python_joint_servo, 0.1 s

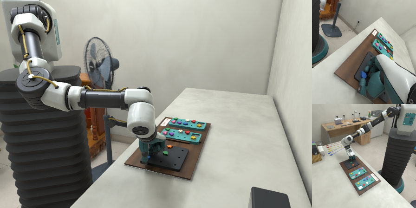R joints 9 54 72 89 -79 -80, 383 -501 17, 1 0 -100, 49 87 0, 11, tips 18 29 106, 17 66 107, 6 44 74, -10 40 66, -22 39 59. Torso joints 438. Base. Camera 244 -1144 452, 23 91 -33, 97 -25 0
arm.servo_j([0.153, 0.937, 1.258, 1.550, -1.376, -1.388])
arm.gripper.move(0.011)
arm.move_thumb(0.018, 0.029, 0.106)
arm.move_index(0.017, 0.066, 0.107)
arm.move_middle(0.006, 0.044, 0.074)
arm.move_ring(-0.010, 0.040, 0.066)
arm.move_little(-0.022, 0.039, 0.059)
torso.move(0.438)
base.move(0.000, 0.000, 0.000)

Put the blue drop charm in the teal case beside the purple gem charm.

arm.servo_j([0.156, 0.932, 1.251, 1.545, -1.377, -1.393])
arm.gripper.move(0.005)
arm.move_thumb(0.018, 0.033, 0.106)
arm.move_index(0.018, 0.062, 0.107)
arm.move_ring(-0.010, 0.041, 0.065)
arm.move_little(-0.021, 0.039, 0.059)
